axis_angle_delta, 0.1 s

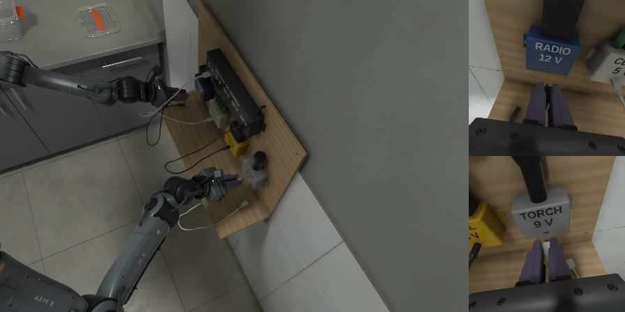R 634 -185 134, 89 0 -46, 0 -100 0, 12. L 617 203 132, 89 0 -46, -1 -100 0, 11. Base. Camera 341 -545 1055, 31 41 -86, 89 -45 10

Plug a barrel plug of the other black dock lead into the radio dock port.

right position: 1.3 0.0 0.1; gripper: 0.0
left position: 0.0 0.0 0.0; gripper: 0.0
